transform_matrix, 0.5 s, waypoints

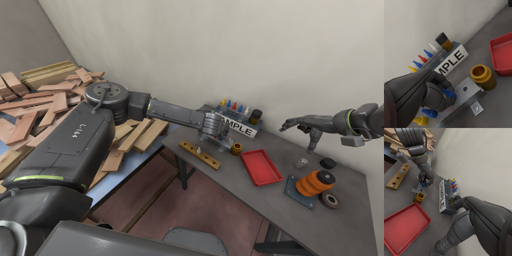R 444 -276 182, 0 0 -100, 85 53 0, 81, tips 13 -11 103, 20 89 104, 5 90 105, -9 33 56, -18 33 51. L 521 -56 51, 7 -4 -100, -88 46 -8, 7, tips 12 -31 104, 21 -51 105, 5 -50 105, -8 -36 47, -18 -35 43. Base. Camera 130 13 513, 67 12 -73, 17 -98 0
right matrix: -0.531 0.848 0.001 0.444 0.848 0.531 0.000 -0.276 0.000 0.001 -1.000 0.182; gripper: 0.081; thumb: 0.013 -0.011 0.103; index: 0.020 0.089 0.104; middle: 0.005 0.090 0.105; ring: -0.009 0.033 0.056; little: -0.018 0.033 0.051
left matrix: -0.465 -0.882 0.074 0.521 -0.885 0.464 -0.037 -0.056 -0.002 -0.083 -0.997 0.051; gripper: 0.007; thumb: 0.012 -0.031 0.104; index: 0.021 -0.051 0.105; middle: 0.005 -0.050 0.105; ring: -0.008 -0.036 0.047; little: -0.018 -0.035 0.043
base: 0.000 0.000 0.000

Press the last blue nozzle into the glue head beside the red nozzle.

right matrix: -0.531 0.847 0.000 0.446 0.847 0.531 0.000 -0.277 0.000 0.000 -1.000 0.182; thumb: 0.013 -0.010 0.103
left matrix: -0.465 -0.883 0.068 0.521 -0.885 0.464 -0.033 -0.055 -0.002 -0.075 -0.997 0.045; gripper: 0.000; thumb: 0.014 -0.051 0.095; index: 0.019 -0.042 0.102; middle: 0.005 -0.041 0.101
